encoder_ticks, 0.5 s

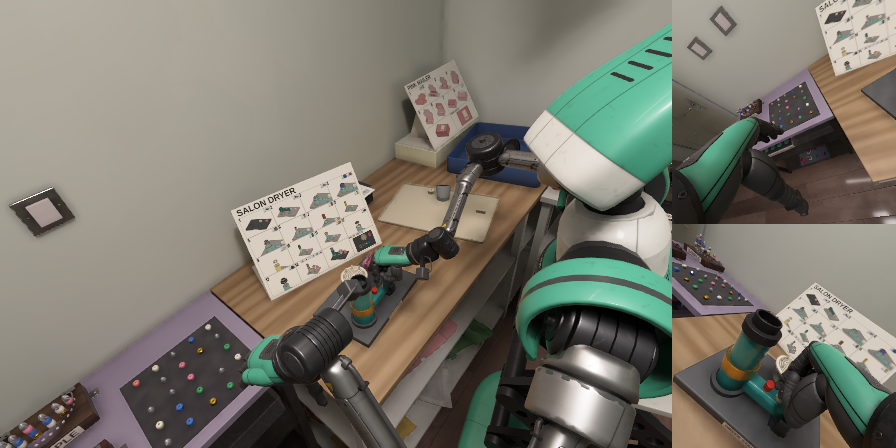R joints 93 31 -104 121 17 -76 101, 501 27 92, 31 13 -94, 94 11 32, 0, tips 21 44 80, 18 44 123, 6 43 74, -10 40 66, -22 38 60. L joints 22 61 29 118 67 -102 12, 445 429 279, 0 0 -100, -100 0 0, 96, tips 15 12 123, 21 -106 124, 4 -106 125, -13 -107 122, -28 -104 102. Torso joints 186. Base. Camera 164 602 799, 49 -64 -59, -84 -52 -15
3112,2397,867,3420,2243,1186,3195,0,21,44,80,18,44,123,6,43,74,-10,40,66,-22,38,60,2300,2744,2381,3389,2810,893,2183,96,15,12,123,21,-106,124,4,-106,125,-13,-107,122,-28,-104,102,186,0,0,2048

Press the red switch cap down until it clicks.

3077,2374,853,3387,2205,1194,3210,0,22,45,80,18,47,125,6,43,75,-10,40,66,-22,38,60,2301,2745,2374,3385,2808,897,2182,96,15,12,123,21,-106,124,4,-106,125,-13,-107,122,-28,-104,102,186,0,0,2048
